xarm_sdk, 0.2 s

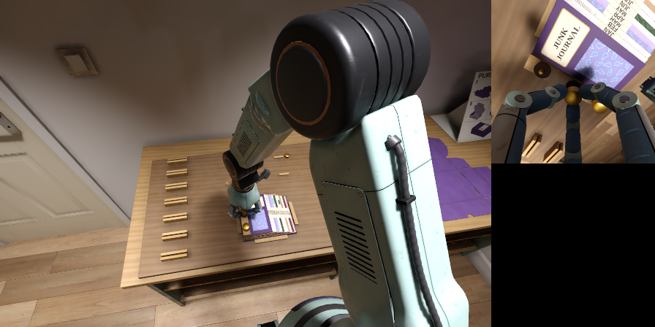R 378 154 99, 0 0 -100, -100 -6 0, 17, tips 0 -16 146, 14 8 146, -14 8 146. Base. Head -9 52. Camera 43 199 765, 61 -9 -78, -15 -99 0
arm.set_servo_cartesian([377.9, 154.2, 99.0, 179.8, -0.2, -86.3])
arm.set_gripper_position(100)
arm.move_thumb(0.0, -16.5, 146.2)
arm.move_index(14.1, 8.3, 145.9)
arm.move_middle(-14.1, 8.1, 146.0)
base.move(0.0, 0.0, 0.0)
head.move(-8.5, 51.6)

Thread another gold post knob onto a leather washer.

arm.set_servo_cartesian([378.0, 153.9, 98.0, 179.8, -0.1, -86.3])
arm.set_gripper_position(12)
arm.move_thumb(0.0, -7.0, 141.8)
arm.move_index(2.7, 1.9, 139.6)
arm.move_middle(-2.8, 1.7, 139.5)
base.move(0.1, 0.0, 0.0)
